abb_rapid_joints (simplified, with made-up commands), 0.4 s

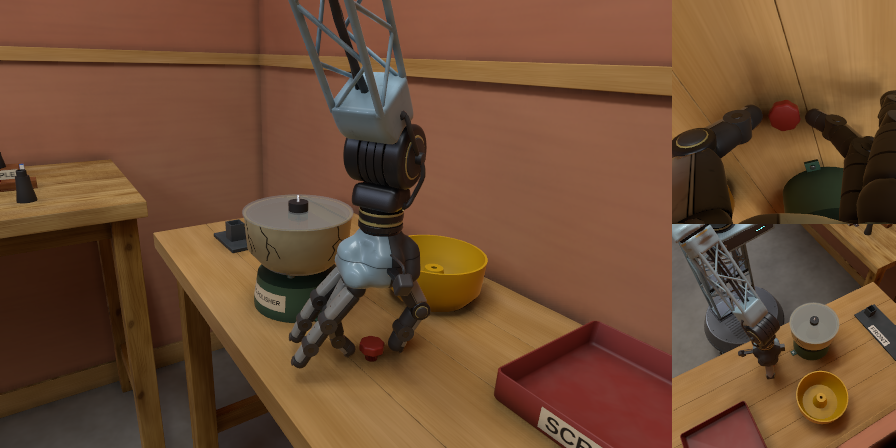R joints 40 49 28 106 -38 35 -135, 672 -206 30, 0 0 -100, -84 54 0, 50, tips 0 -38 176, 30 111 168, 0 36 178, -30 108 169. Torso joints 511. Camera 225 -577 420, 66 67 -34, 72 -69 3
MoveAbsJ [39.7,49.4,27.9,105.7,-38.4,34.9,-134.9], v10, fine, tool0;
g_MoveTo 49.8;
Set_thumb [0.0,-37.5,175.6];
Set_index [30.3,110.5,168.4];
Set_middle [0.0,35.6,177.9];
Set_ring [-30.3,108.0,169.2];
Set_torso [511.3];

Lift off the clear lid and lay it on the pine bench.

MoveAbsJ [41.9,45.4,31.0,106.2,-35.8,38.7,-136.9], v150, fine, tool0;
g_MoveTo 51.8;
Set_thumb [0.0,-38.4,175.6];
Set_index [30.3,124.5,157.8];
Set_middle [0.0,37.1,177.9];
Set_ring [-30.3,123.6,157.6];
